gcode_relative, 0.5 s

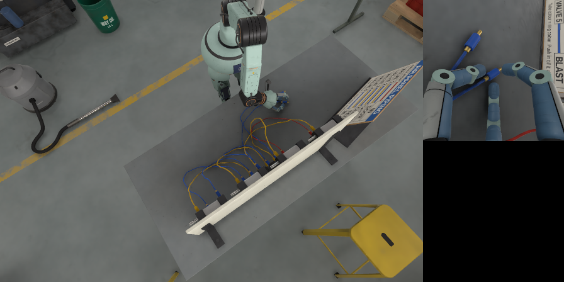R 413 22 870, 26 77 -58, 92 -1 40, 28, tips 0 -21 145, 20 11 146, -18 11 146. Base. Camera 835 -601 2083, -35 14 -93, 55 83 -8

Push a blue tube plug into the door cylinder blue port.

G91 G1 X-5.6 Y-8.6 Z18.1 A-0.3 B-0.2 C-11.2 S30.1
M100 (thumb) 0.0 1.5 0.3
M100 (index) 1.7 1.4 0.6
M100 (middle) -0.2 0.2 0.4
